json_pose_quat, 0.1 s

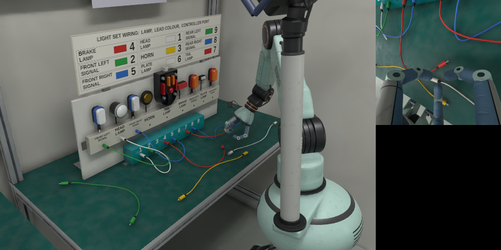R 351 -230 73, 34 44 -83, -31 -78 -54, 25, tips 0 -20 132, 18 10 132, -18 10 133. Base. Camera -292 937 774, 54 -71 -44, -79 -62 2
{"arm": {"position": [0.351, -0.230, 0.073], "rotation": [0.262, -0.935, 0.202, -0.126], "gripper": 0.025, "thumb": [0.000, -0.020, 0.132], "index": [0.018, 0.010, 0.132], "middle": [-0.018, 0.010, 0.133]}, "base": [0.000, 0.000, 0.000]}

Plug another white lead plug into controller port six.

{"arm": {"position": [0.328, -0.236, 0.065], "rotation": [0.259, -0.959, 0.092, -0.070], "gripper": 0.026, "index": [0.019, 0.011, 0.132]}}
